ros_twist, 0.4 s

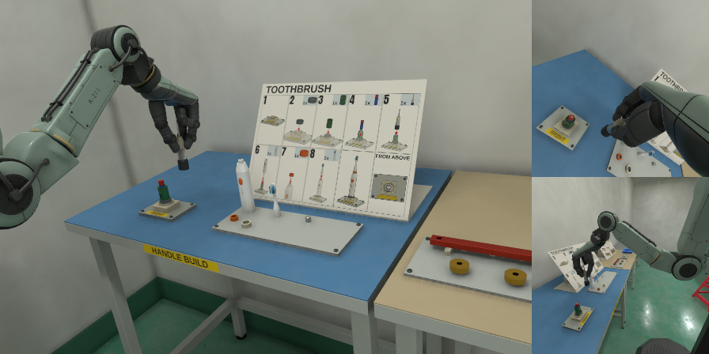R 515 172 190, 1 0 -100, 96 27 0, 8, tips 21 44 148, 30 72 150, 9 69 150, -13 52 67. Camera 48 -705 445, 59 73 -35, 74 -66 -13

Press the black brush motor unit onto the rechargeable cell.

twist: {linear: {x: -0.051, y: 0.197, z: -0.043}, angular: {x: 0.00, y: 0.00, z: 0.01}}
gripper: {position: 0.000}
thumb: {thumb_x: 0.000, thumb_y: 0.000, thumb_z: 0.000}
index: {index_x: 0.000, index_y: 0.000, index_z: 0.000}
middle: {middle_x: 0.000, middle_y: 0.000, middle_z: 0.000}
ring: {ring_x: 0.000, ring_y: 0.000, ring_z: 0.000}
